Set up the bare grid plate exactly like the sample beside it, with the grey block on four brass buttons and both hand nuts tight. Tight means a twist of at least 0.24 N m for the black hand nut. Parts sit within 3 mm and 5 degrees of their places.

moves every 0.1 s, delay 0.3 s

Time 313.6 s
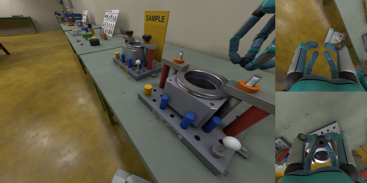C541 R559521296500600500447500415027t500480623i521500622m500521622r480500622e619470256 L413484319500600500572500570025t500519623i519500623m500481623r481500624e363443268

R488488483500463500500
R488487483500463500500e497493503
R488487484500463500500e497491503
R488488483500463500500
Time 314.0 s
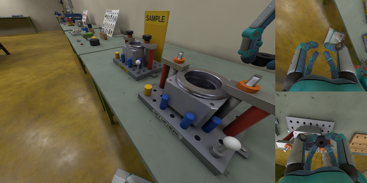C541 R553517289500600500500500400027t500480623i521500622m500521622r480500622e618468257 L413484319500600500572500570025t500519623i519500623m500481623r481500624e363443268

R488488483500463500500
R488488483500463500500
R489488485500465500500
R492495489499475500500
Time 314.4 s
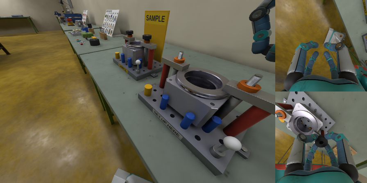C541 R548512281500600500554500416027t500480623i521500622m500521622r480500622e617465259 L413484319500600500572500570025t500519623i519500623m500481623r481500624e363443268

R495501493499486500500
R498503497500494500500
R500503499
hold
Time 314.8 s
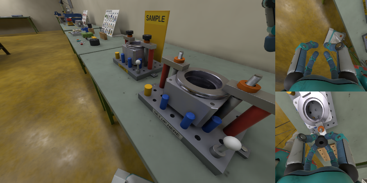C541 R544509276500600500585500448027t500480623i521500622m500521622r480500622e614464261 L413484319500600500572500570025t500519623i519500623m500481623r481500624e363443268

R500500499
hold
hold
hold
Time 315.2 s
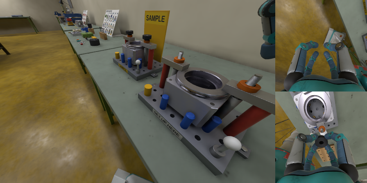C541 R544511276500600500587500450027t500480623i521500622m500521622r480500622e614465261 L413484319500600500572500570025t500519623i519500623m500481623r481500624e363443268

R499502506
R498507511
R498508509
R499507505
R500504502
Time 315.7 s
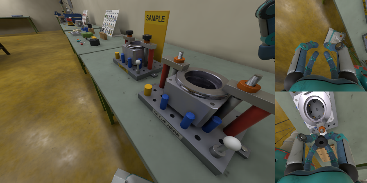C541 R544511277500600500587500450027t500480623i521500622m500521622r480500622e614466261 L413484319500600500572500570025t500519623i519500623m500481623r481500624e363443268

R500502500
hold
R500500498
R500500498
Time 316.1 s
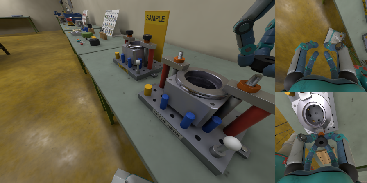C541 R543515280500600500587500450027t500480623i521500622m500521622r480500622e613468262 L413484319500600500572500570025t500519623i519500623m500481623r481500624e363443268

R500500498
hold
R500499500
R500500500
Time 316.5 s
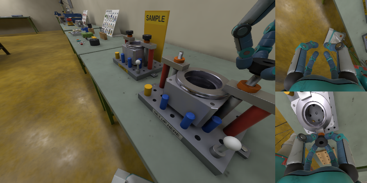C541 R543516279500600500587500450027t500480623i521500622m500521622r480500622e613469262 L413484319500600500572500570025t500519623i519500623m500481623r481500624e363443268

R500501500
hold
hold
R500502500
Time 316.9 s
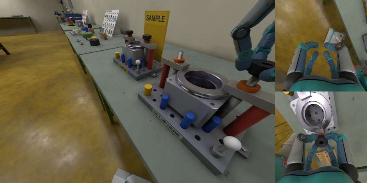C541 R543517279500600500587500450027t500480623i521500622m500521622r480500622e613469262 L413484319500600500572500570025t500519623i519500623m500481623r481500624e363443268

R500505500
hold
R499500500
hold
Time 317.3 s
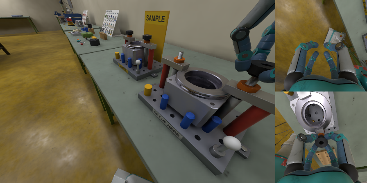C541 R543517279500600500587500450027t500480622i521500622m500521622r480500622e613470262 L413484319500600500572500570025t500519623i519500623m500481623r481500624e363443268

hold
R499498501500524501500
R499498501500549501500
R500498500501558500500
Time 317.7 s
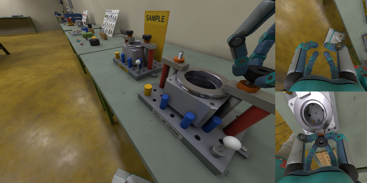C541 R543519279500600500587499450027t500480622i521500622m500521622r480500622e613471262 L413484319500600500572500570025t500519623i519500623m500481623r481500624e363443268

R499498500501559500500
R499498500500558500500e501496500
R499498500500558500500
R499497500500558500500
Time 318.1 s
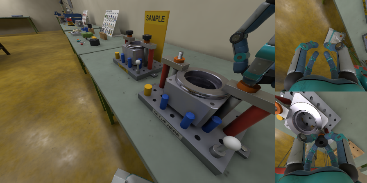C541 R543519279500600500535500406027t500480622i521500622m500521622r480500622e613471262 L413484319500600500572500570025t500519623i519500623m500481623r481500624e363443268

R499497500500558500500
R499497500500558500500
R499497500500558500500
R498497500500558501500
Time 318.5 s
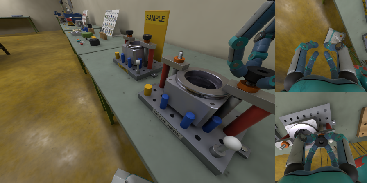C541 R544519279500600500450500413027t500480622i521500622m500521622r481500622e613469262 L413484319500600500572500570025t500519623i519500623m500481623r481500624e363443268

R498497500500559501500e500496500
R498497500500558500500
R498497500500558500500
R498497500500558500500i471501483m500471483r528501483
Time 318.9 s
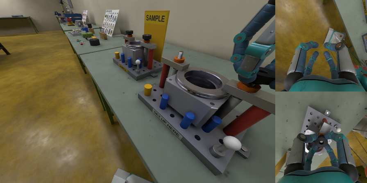C541 R544519279500600500401500484027t500480623i521500622m500520622r481500622e613469262 L413484319500600500572500570025t500519623i519500623m500481623r481500624e363443268

R498497500501558500500
R497497500501558500500
R498497500501558501500
R498497500500559501500
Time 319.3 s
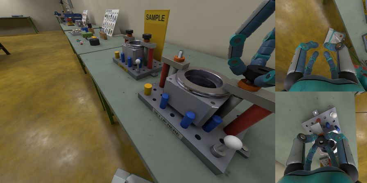C541 R544518279501600499425501566027t500480623i521500622m500520622r480500622e613468262 L413483319500600500572500570025t500519623i519500623m500481623r481500624e363443268

R498498501500559501500i472501483r529501482e499495500
R498498501500558500500
R498497501501558500500
R498497501501558500500
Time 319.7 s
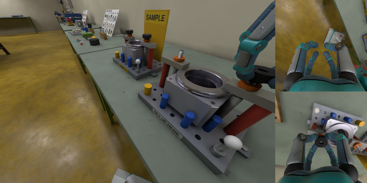C541 R544519279500600499504501600027t500480623i520500622m500520622r480500622e613467262 L413484319500600500572500570025t500519623i519500623m500481623r481500624e363443268

R498498501501558501500
R498498501500558501500
R499497501500554500500
R499497501500534500500
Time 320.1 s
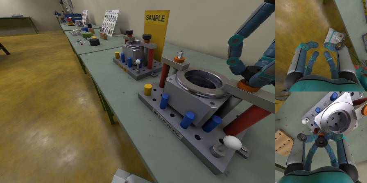C541 R544519279500600500579500561027t500480622i520500622m500521622r480500622e613466262 L413484319500600500572500570025t500519623i519500623m500481623r481500624e363443268

R499497501501512500500
Ri472501483m499470482r529501482
hold
Rt500516491i478501488m499476487r523501487
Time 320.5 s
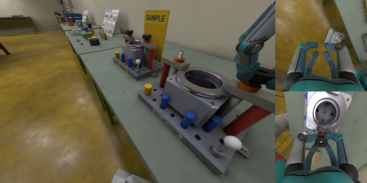C541 R544519279500600499600500502027t500480622i521500622m500521623r480500622e613465262 L413484319500600500572500570025t500519623i519500623m500481623r481500624e363443268

R499498501500499500500t500506498i492500497m500491497r508500497
R499498501500498500500t500499500i501500500m500501500r499500500
R499497501500497500500t500498500i502500500m500502500r498500500
R499498501500491500500t500497500i503500500m500503500r497500500
R499498500500472500500t500496500i504500500m500503500r497500500
R500498499500452500500t500495500i505500501m500505500r496500500
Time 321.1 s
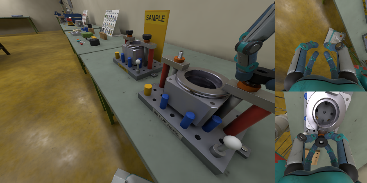C541 R543519279500600500600500503029t500479623i521500622m500522623r479500623e613465262 L413484319500600500572500570025t500519623i519500623m500481623r481500624e363443268

R500498499500443500500t500496500m500504500r496500500
R500499499500441500500t500497500
R500499499500441500500i502500500e502498499
R501498499500442500500
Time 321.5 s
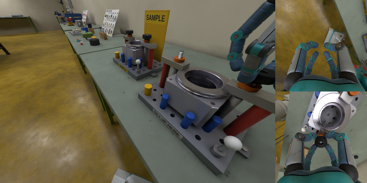C541 R543519279500600500595500532035t500476623i524500622m500525623r475500623e613466262 L413484319500600500572500570025t500519623i519500623m500481623r481500624e363443268

R501498499500442500500
R500499499500441500500
R500498499500441500500
R500498499500441500500
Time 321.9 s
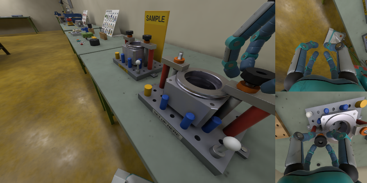C541 R544519279500600500524500597042t500472623i528500623m500528623r472500623e613466261 L413484319500600500572500570025t500519623i519500623m500481623r481500624e363443268

R500498499500442500500
R500498499500442500500
R499498499500441500500
R499499500500441500500
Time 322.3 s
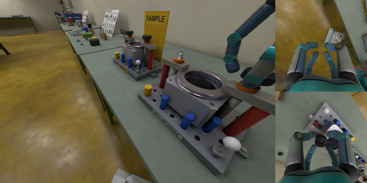C541 R544519279500600500440500580043t500472623i528500623m500528623r472500623e614467261 L413484319500600500572500570025t500519623i519500623m500481623r481500624e363443268

R500499500500442500500
R500498499500442500500
R500498499501441500500
R500498499501441500500
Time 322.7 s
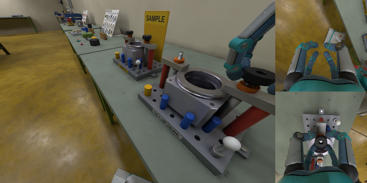C541 R544519279500600500400500503043t500472623i528500623m500528623r472500623e614469261 L413484319500600500572500570025t500519623i519500623m500481623r481500624e363443268

R500498499500442500500
R500498499500442500500
R500499500500441500500
R500499500501441500500
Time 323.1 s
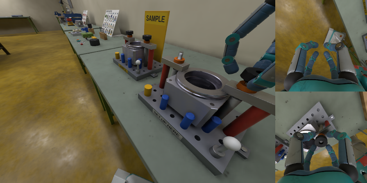C541 R544519279500600500435500424043t500472623i528500623m500528623r472500623e614470261 L413484319500600500572500570025t500519623i519500623m500481623r481500624e363443268

R499498499501442500500
R500498499500442499500
R500498499500441499500
R500498500500445500500
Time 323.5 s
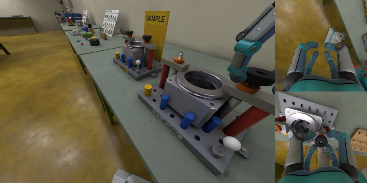C541 R544519279500600500517500402043t500472623i528500623m500528623r472500623e614470261 L413484319500600500572500570025t500519623i519500623m500481623r481500624e363443268

R500498500500466501500
hold
R500499499500498500500
hold
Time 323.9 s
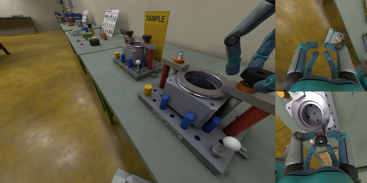C541 R544519279500600500586500450043t500472623i528500623m500528623r472500623e613471262 L413484319500600500572500570025t500519623i519500623m500481623r481500624e363443268

hold
R499498499500502500500t500504500i496500500m500496500r504500500
Ri495500500m500495500r505500500
R500498500500503500500t500504500m500495500
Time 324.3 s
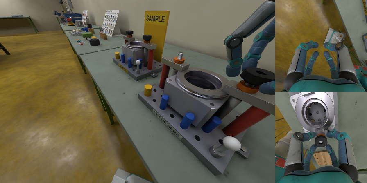C541 R544519279500600500591500459043t500472623i528500623m500528623r472500623e614471261 L413484319500600500572500570025t500519623i519500623m500481623r481500624e363443268

R500498500501508500500t500504500i495500500m500495500r505500500
R500498499500527500500t500504500i495500500m500495500r505500500
R500498499500547500500t500504500i495500500m500495500r505500500
R500499499500557500500t500501500i498500499m500498499r502500499
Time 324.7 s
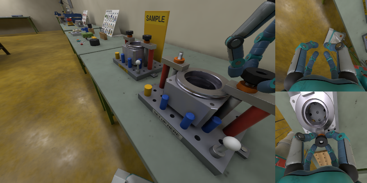C541 R544519279500600500590500456035t500476623i524500623m500525623r475500623e613471262 L413484319500600500572500570025t500519623i519500623m500481623r481500624e363443268

R500499499500559500500t500509496i486500494m500486493r513500494e500496500
R500499499500559500500t500517491i475500486m500475485r524500486
R500499499500559500500t500522487i469500480m500469480r531500481
R500498499500559500500t500521488i470500481r530500482
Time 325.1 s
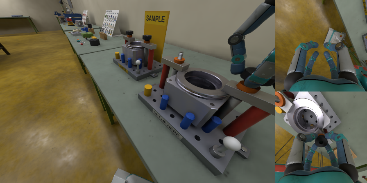C541 R544519279500600500549500413031t500478624i522500624m500523624r478500624e614471261 L413484319500600500572500570025t500519623i519500623m500481623r481500624e363443268

R500498499500559500500m500471482r529500482
R500497499500558500500i471500482
R500497499500558500500
R499498499500559500500
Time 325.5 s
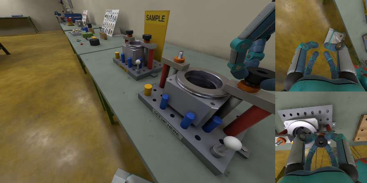C541 R544519279500600500463500407027t500480622i520500622m500521622r480500622e614470261 L413484319500600500572500570025t500519623i519500623m500481623r481500624e363443268

R499498499500559500500e501494500
R500497499500559500500
R500498500500559500500
R500498500500559501500
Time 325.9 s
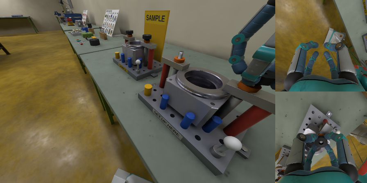C541 R544519279500600500404500470027t500480622i520500622m500521622r480500622e614469261 L413484319500600500572500570025t500519623i519500623m500481623r481500624e363443268

R500497499500558501500
R499498500500558500500
R499498500500559500500
R500497499500559500500
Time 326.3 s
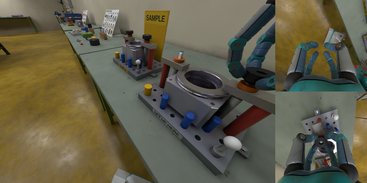C541 R544519279500600500417500556027t500480622i520500622m500521622r480500622e614468261 L413484319500600500572500570025t500519623i519500623m500481623r481500624e363443268

R500498500500559500500
R500498500500559500500
R500497499500559500500e502496499
R500498500500558500500
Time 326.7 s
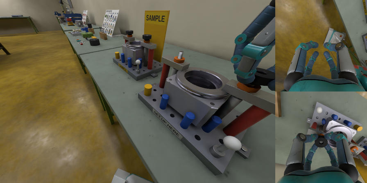C541 R544519279500600500491500600027t500480622i520500622m500521622r480500622e614468261 L413484319500600500572500570025t500519623i519500623m500481623r481500624e363443268

R500498500500558500500
R500497499501559500500
R500498499501555500500
R500498500500534500500
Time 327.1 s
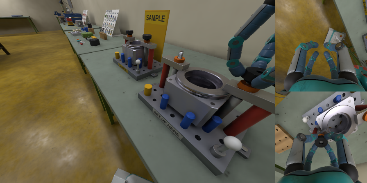C541 R544519279500600499571500570027t500480622i520500622m500520622r480500622e614467261 L413484319500600500572500570025t500519623i519500623m500481623r481500624e363443268

R500497499500512500500
hold
hold
hold
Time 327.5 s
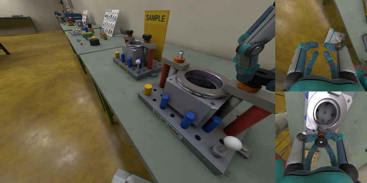C541 R544519279500600500600500504027t500480622i520500622m500521622r480500622e614466261 L413484319500600500572500570025t500519623i519500623m500481623r481500624e363443268

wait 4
R500496499t500511495i484500493m500484493r516500493
R500496499500499500500t500501500i499500500m500499500r501500500
R500497499500497500500t500498500i501500500m500501500r499500500
R500497499500492500500t500497500i502500500m500502500r498500500
R500498499500473500500t500497499i503500499m500503499r497500499
